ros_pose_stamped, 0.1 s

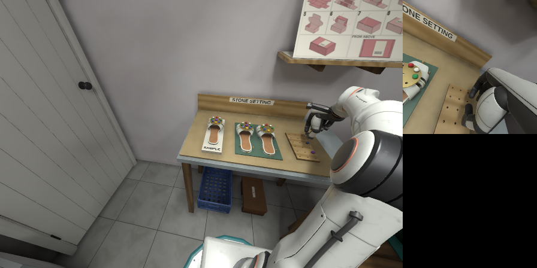R 673 -289 901, 0 2 -100, 96 -29 0, 7, tips 24 46 155, 25 87 157, 9 62 105, -14 57 94, -30 56 84. Base. Camera 25 170 1364, 76 14 -64, 18 -98 0
pose: {position: {x: 0.6728, y: -0.2890, z: 0.9006}, orientation: {x: -0.803, y: -0.597, z: -0.006, w: 0.007}}
gripper: {position: 0.0068}
thumb: {thumb_x: 0.0241, thumb_y: 0.0464, thumb_z: 0.1548}
index: {index_x: 0.0253, index_y: 0.0868, index_z: 0.1569}
middle: {middle_x: 0.0091, middle_y: 0.0621, middle_z: 0.1052}
ring: {ring_x: -0.0143, ring_y: 0.0572, ring_z: 0.0939}
little: {little_x: -0.0303, little_y: 0.0555, little_z: 0.0842}
base: {forward: 0.0000, left: 0.0000, turn_left: 0.000}

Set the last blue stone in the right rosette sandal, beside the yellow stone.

pose: {position: {x: 0.6670, y: -0.3142, z: 0.8781}, orientation: {x: -0.830, y: -0.558, z: -0.001, w: 0.002}}
gripper: {position: 0.0060}
index: {index_x: 0.0251, index_y: 0.0870, index_z: 0.1568}
middle: {middle_x: 0.0091, middle_y: 0.0620, middle_z: 0.1050}
ring: {ring_x: -0.0144, ring_y: 0.0572, ring_z: 0.0941}
little: {little_x: -0.0299, little_y: 0.0561, little_z: 0.0837}
